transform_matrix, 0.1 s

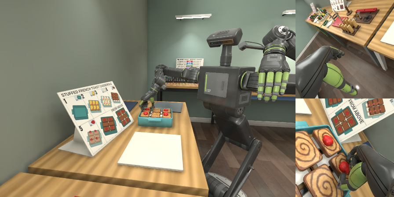R 426 -284 918, -1 0 -100, 99 -15 -1, 25, tips 16 20 107, 16 74 108, 6 44 74, -10 40 66, -21 39 60. L 351 370 1140, 1 0 -100, -91 -42 -1, 96, tips 15 12 123, 21 -106 124, 4 -106 125, -13 -107 122, -28 -104 102. Base. Camera 954 623 1247, -49 -84 -23, -86 51 0
right matrix: 0.149 0.989 -0.011 0.426 0.989 -0.149 0.001 -0.284 -0.001 -0.011 -1.000 0.918; gripper: 0.025; thumb: 0.016 0.020 0.107; index: 0.016 0.074 0.108; middle: 0.006 0.044 0.074; ring: -0.010 0.040 0.066; little: -0.021 0.039 0.060
left matrix: 0.419 -0.908 0.013 0.351 -0.908 -0.419 -0.003 0.370 0.009 -0.010 -1.000 1.140; gripper: 0.096; thumb: 0.015 0.012 0.123; index: 0.021 -0.106 0.124; middle: 0.004 -0.106 0.125; ring: -0.013 -0.107 0.122; little: -0.028 -0.104 0.102
base: 0.000 0.000 0.000

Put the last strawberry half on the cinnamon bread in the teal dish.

right matrix: 0.149 0.989 -0.011 0.426 0.989 -0.149 0.001 -0.284 -0.001 -0.011 -1.000 0.924; gripper: 0.024; thumb: 0.016 0.019 0.107; index: 0.016 0.075 0.108; ring: -0.010 0.041 0.066
left matrix: 0.419 -0.908 0.013 0.351 -0.908 -0.419 -0.004 0.370 0.009 -0.010 -1.000 1.140
